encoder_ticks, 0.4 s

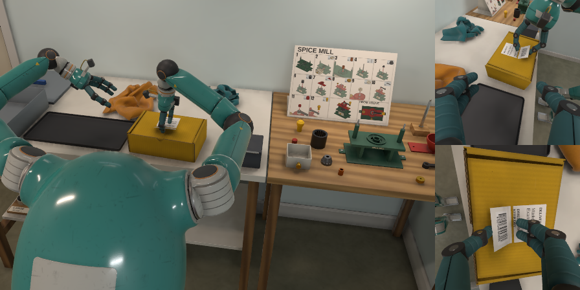R joints 110 35 -49 84 -105 103 -112, 576 7 909, 17 12 -98, 99 -1 17, 37, tips 0 -31 145, 12 23 147, -12 22 147. L joints 95 82 -48 84 -47 71 -141, 594 215 987, 15 -77 -62, -97 -24 6, 100, tips 0 59 146, 12 -58 147, -12 -58 147. Torso joints 346. Base. Camera -647 -346 1702, 81 11 -57, 15 -99 3
3301,2446,1496,3009,852,3220,777,37,0,-31,145,12,23,147,-12,22,147,3133,2983,1501,3006,1519,2858,443,100,0,59,146,12,-58,147,-12,-58,147,346,0,0,2048

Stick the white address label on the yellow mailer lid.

3400,2384,1382,2759,997,3261,710,48,0,-36,145,12,28,147,-12,28,147,3134,2984,1502,3006,1519,2858,444,100,0,58,146,12,-58,147,-12,-57,147,346,0,0,2048
